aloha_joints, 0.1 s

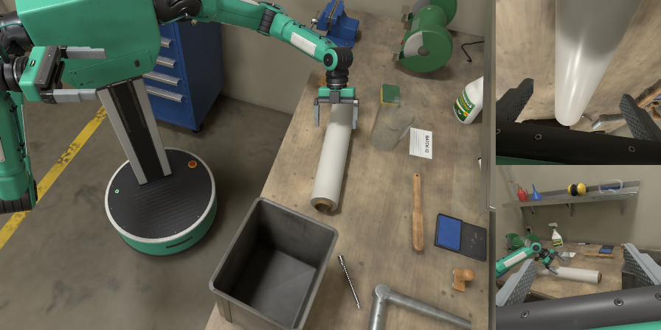R joints 54 14 -13 133 -107 78 9, 455 -27 551, 33 94 -7, 95 -32 3, 110. L joints -22 55 33 103 75 -71 -53, 475 609 116, 54 -19 -82, 63 74 25, 110. Torso joints 771. Camera 1084 18 1046, -51 23 -83, 41 91 0
[-0.388, 0.957, 0.579, 1.799, 1.306, -1.239, -0.923, 1.00, 0.936, 0.242, -0.219, 2.326, -1.870, 1.364, 0.159, 1.00, 0.771]

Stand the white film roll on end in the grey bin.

[-0.338, 0.941, 0.478, 1.737, 1.280, -1.174, -0.957, 1.00, 0.936, 0.242, -0.218, 2.326, -1.870, 1.364, 0.159, 1.00, 0.771]
